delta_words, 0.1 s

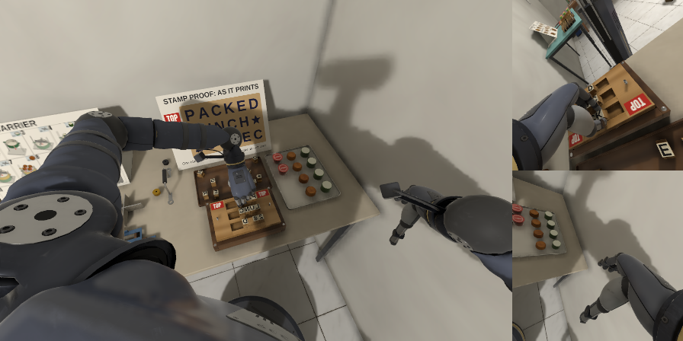R 328 448 209, 0 100 0, 49 0 87, 96, tips 15 -12 123, 21 106 124, 4 106 125, -13 107 122, -28 104 102. L -59 633 357, 0 100 1, -32 -1 95, 6, tips 16 -31 124, 16 -59 125, 6 -45 63, -10 -42 56, -22 -42 51. Base. Head 29 52. Camera 709, 0 79 61, 100 0 0

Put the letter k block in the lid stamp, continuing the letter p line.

R right 0 L right 0 tipaway 0 close 1t500501500i500499500m500500500r500501500l501501501
